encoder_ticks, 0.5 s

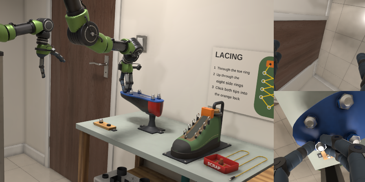R joints -8 19 67 39 -73 104, 595 -83 960, 1 0 -100, -23 -97 0, 11, tips 0 -16 145, 12 10 145, -12 16 146. L joints 9 -24 126 0 -110 0, 363 264 1036, 53 8 -85, -84 -13 -53, 126, tips 0 75 145, 12 -74 147, -12 -74 147. Torso joints 845. Base. Camera -551 -1372 1287, 68 71 -19, 73 -68 6
1957,2268,2809,2486,1217,3230,11,0,-16,145,12,10,145,-12,16,146,2148,1773,3484,2049,798,2047,126,0,75,145,12,-74,147,-12,-74,147,845,0,0,2048

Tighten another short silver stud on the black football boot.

1964,2322,2731,2506,1076,3028,17,0,-17,144,12,15,146,-12,19,147,2147,1775,3482,2049,798,2047,126,0,75,145,12,-74,147,-12,-74,147,845,0,0,2048
